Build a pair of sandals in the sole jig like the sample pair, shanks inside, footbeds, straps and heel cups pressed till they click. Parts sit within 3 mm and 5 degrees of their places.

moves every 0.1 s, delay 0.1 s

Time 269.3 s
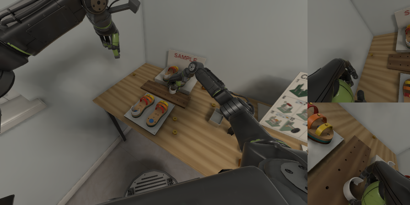C549 R535627394500600500417500556030t515515624i515576625m506544570r490540562l479540556e583585313 L461552364500600500520500402016t517475606i517431607m506456574r490460566l479461559e411530293 E489549

R499488498t501515498m500500497r500500497l500500498
R498475497
R493469487m500500497r500501497l500501498
R484469472e516494494
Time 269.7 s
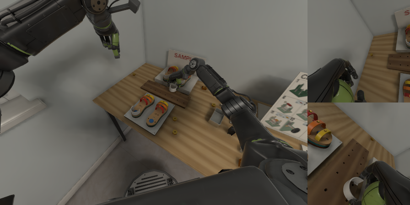C549 R535620393500600500417500556030t515515624i515576625m506544567r490540559l479540553e584583313 L461552364500600500520500402016t517475606i517431607m506456574r490460566l479461559e411530293 E489549

R478474460m500500497l500501498
R475481454m500501498r500501498
R473487452
R472488452
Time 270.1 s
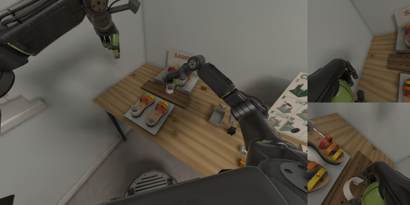C549 R525610376500600501417499556030t515515624i515576625m506544563r490542557l478541551e592583310 L461552364500600500520500402016t517475606i517431607m506456574r490460566l479461559e410530293 E489549

R472487452r499502499
R472487452
R473487452
R473487453
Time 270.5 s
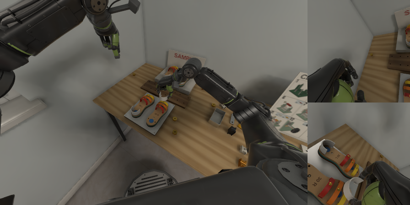C549 R513605356500600501417499556030t515515624i515576625m506545563r490543556l478541551e594584307 L461552364500600500520500402016t517475606i517431607m506456574r490460566l479461559e411530293 E489549

R472488452
R472490452
R476502458
R481523468
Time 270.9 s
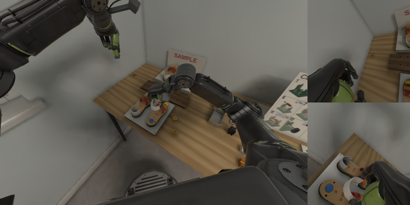C549 R501601335500600501417499555030t515515624i515576625m506545563r490543556l478541551e590586310 L461552364500600500520500402016t517475606i517431607m506456574r490460566l479461559e411530293 E489549

R488533479
R495529490
R499519497
R501508499
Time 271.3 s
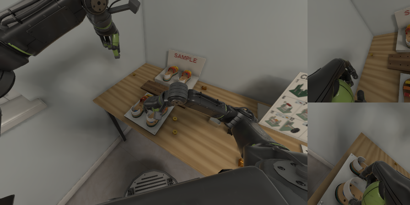C549 R497614328500600500417500555030t515515624i515576625m506545563r490543556l478541551e588593307 L461552364500600500520500402016t517475606i517431607m506456574r490460566l479461559e411530293 E489549

hold
hold
hold
R499502500499500500500
R499505500498500500500
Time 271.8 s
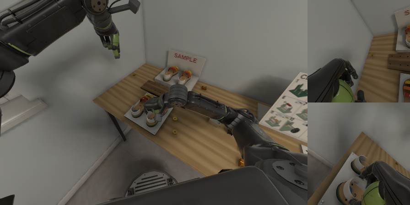C549 R497615328500600500417500555030t515515624i515576625m506545563r490543556l478541551e588594306 L461552364500600500520500402016t517475606i517431607m506456574r490460566l479461559e411530293 E489549

R499506499
R499506499
R500506499
R500505499
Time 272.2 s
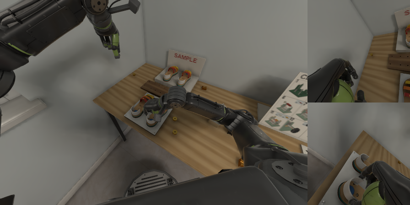C549 R497618328500600498417501555030t515515624i515576625m506545563r490543556l478541551e588595305 L461552364500600500520500402016t517475606i517431607m506456574r490460566l479461559e411530293 E489549

R500503499t502516498
hold
hold
hold
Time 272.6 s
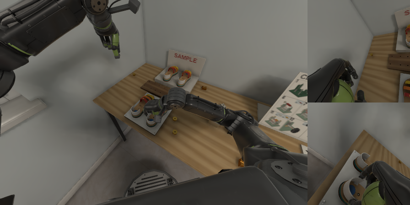C549 R497619328500600498417501555030t515515624i515576625m506545563r490543556l478541551e589596304 L461552364500600500520500402016t517475606i517431607m506456574r490460566l479461559e411530293 E489549

Rt502525495i502477495r500500501
R500500499t503535490i504468490
R500504499t503536490i504467490
R499508499t503536490i505466490
R499509499r500500499
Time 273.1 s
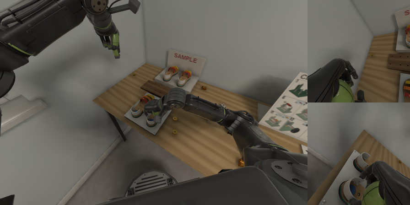C549 R497620328500600498417501555029t515516624i514576625m506545563r490543556l478541551e589596304 L461552364500600500520500402016t517475606i517431607m506456574r490460566l479461559e411530293 E489549

R500512499
R500514499
R500514499
hold
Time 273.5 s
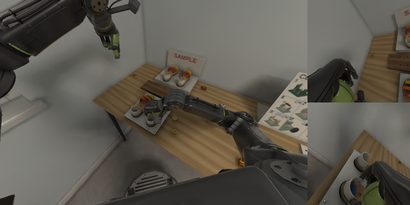C549 R497621329499600499417500555030t515515624i514575625m506545563r490543556l478541551e589596304 L461552365500600500520500402016t517475606i517431607m506456574r490460566l479461559e410530294 E489549

hold
R500507499
R500501499
R500498499
